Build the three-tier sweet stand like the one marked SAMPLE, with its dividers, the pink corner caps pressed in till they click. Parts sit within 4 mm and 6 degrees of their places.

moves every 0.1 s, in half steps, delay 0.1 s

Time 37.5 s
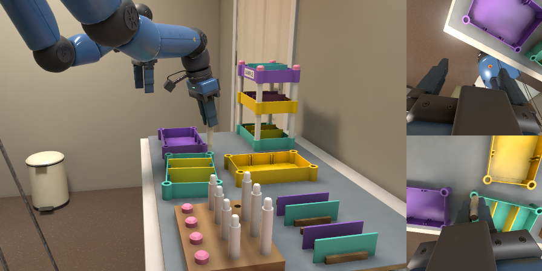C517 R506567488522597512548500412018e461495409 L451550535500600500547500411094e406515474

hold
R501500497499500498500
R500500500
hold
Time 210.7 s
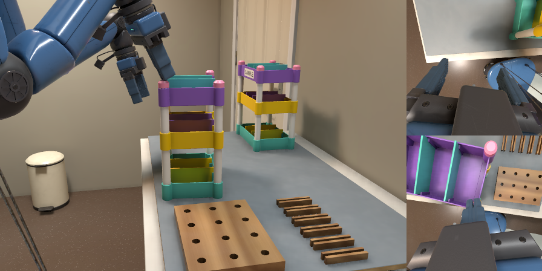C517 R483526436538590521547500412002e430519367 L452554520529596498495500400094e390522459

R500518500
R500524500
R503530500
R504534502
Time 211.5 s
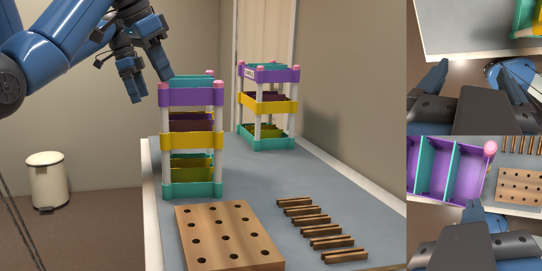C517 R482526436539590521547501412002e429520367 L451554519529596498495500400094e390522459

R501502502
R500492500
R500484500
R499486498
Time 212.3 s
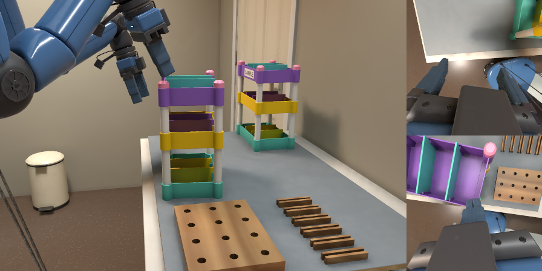C517 R482524436537591520547500412002e430519368 L452554520529596498495500400094e390522459

hold
hold
hold
hold
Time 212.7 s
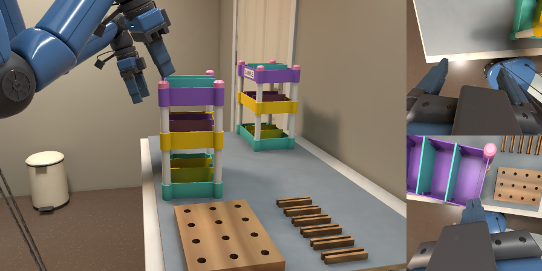C517 R483524436537591520547500412002e430519368 L452554520529596498495500400094e390522459

hold
hold
R496486495500500497500
R490472485504500492540
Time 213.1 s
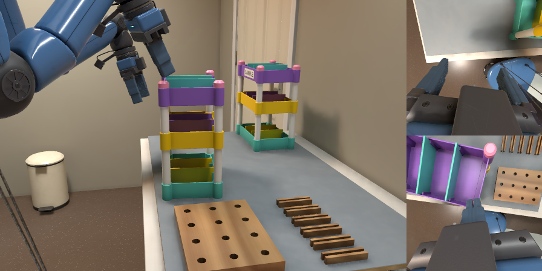C517 R482523436538590520547500412002e430519368 L452554520529596498495500400094e390522459

R475476461509500483540
R461488437511500476540
R449498418511500479540
R446508415507500487540
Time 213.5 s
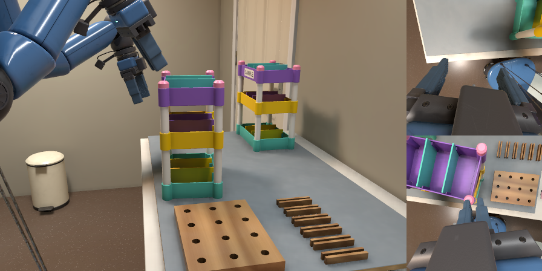C517 R475520424551582527547500412033e420523351 L452555520529596498495500400094e390522459

R458516434503500495540
R475522459500500500540
R489516483498500501540
R496506498498500501534
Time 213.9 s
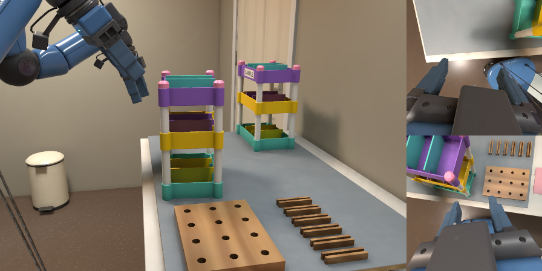C517 R468523413552580528548500412068e414523336 L452554519529596498495500400094e390522459

hold
hold
hold
hold
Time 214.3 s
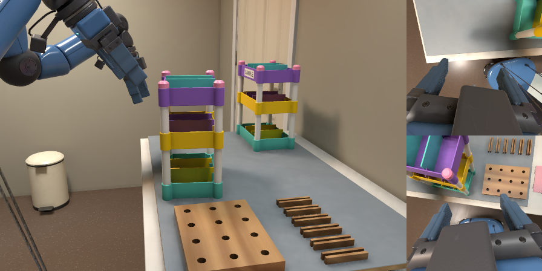C517 R468523414552581528548500412094e414523337 L452555520529596498495500400094e390522459

hold
hold
R501500502
hold
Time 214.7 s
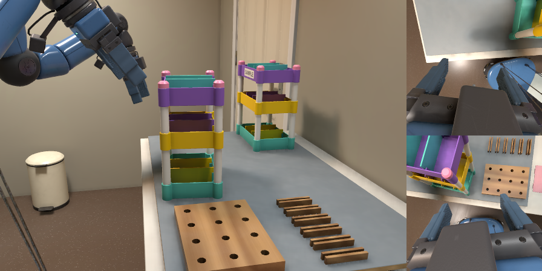C517 R468523413552581528548500412094e414523337 L452554520529596498495500400094e390522459

hold
hold
hold
hold
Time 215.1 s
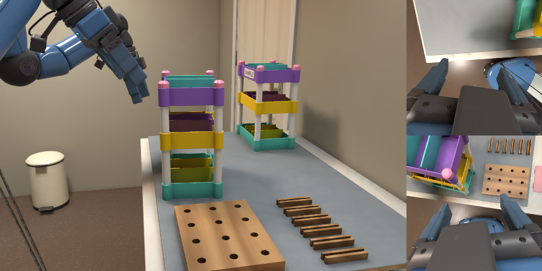C517 R468523414552581528548500412094e414523337 L452554520529596498495500400094e390522459

hold
hold
hold
hold
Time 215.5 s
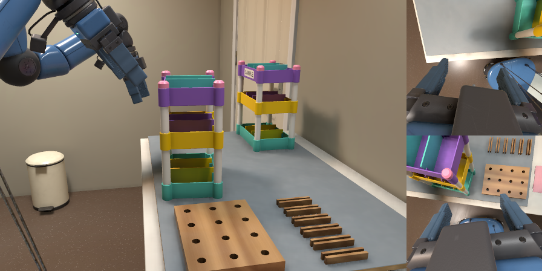C517 R468523414552581528548500412094e414523337 L452554520529596498495500400094e390522459

done
